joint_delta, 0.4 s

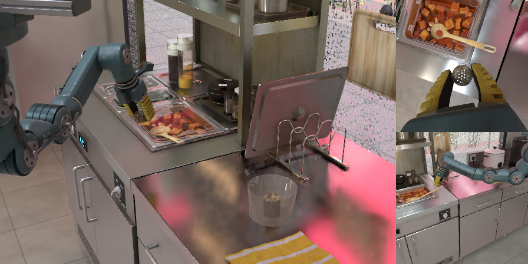R joints -91 25 50 37 -7 -86 16, 81 606 134, 12 43 -90, 96 -28 -1, 40. Torso joints 303. Base. Camera 621 -762 753, -24 88 -42, 97 25 -1

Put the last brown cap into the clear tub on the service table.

R589414566569503449488490
